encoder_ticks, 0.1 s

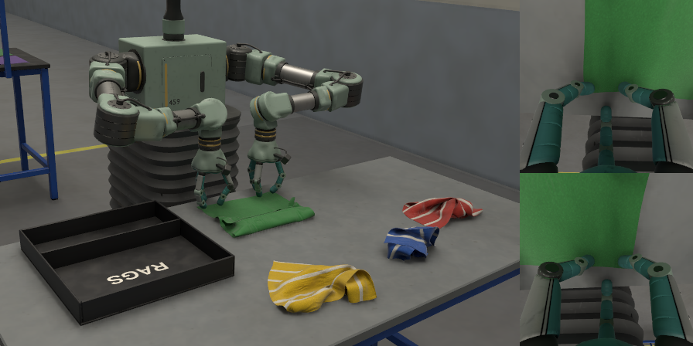R joints 84 25 -98 129 -134 104 15, 343 -69 15, 1 0 -100, -54 -84 0, 40, tips 0 -28 147, 24 14 146, -24 15 146. L joints 84 32 -98 131 -133 102 12, 348 108 15, 0 -1 -100, 56 -83 1, 40, tips 0 28 147, 24 -14 146, -24 -14 147. Torso joints 346. Base. Camera 1646 -884 655, -75 57 -34, 59 81 4
3001,2333,936,3519,523,3227,2222,40,0,-28,147,24,14,146,-24,15,146,3005,2416,932,3544,530,3208,2188,40,0,28,147,24,-14,146,-24,-14,147,346,0,0,2048

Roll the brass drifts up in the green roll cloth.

3000,2327,934,3507,523,3226,2218,33,0,-23,147,21,12,147,-22,12,147,3003,2411,930,3533,530,3206,2184,31,0,22,147,21,-12,147,-21,-12,147,346,0,0,2048
